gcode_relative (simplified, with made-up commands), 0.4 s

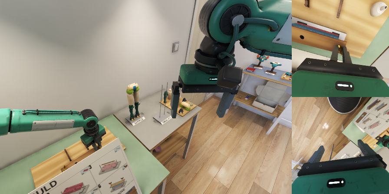R 401 -140 1247, 0 0 -100, 0 100 0, 110. L 596 248 836, 0 0 -100, 76 -65 0, 14. Base. Camera 144 -2 1475, 82 -2 -57, -3 -100 0

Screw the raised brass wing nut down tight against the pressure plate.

T2 G91 G1 X0.0 Y0.0 Z0.0 A0.1 B-0.3 C-39.0 S8.1
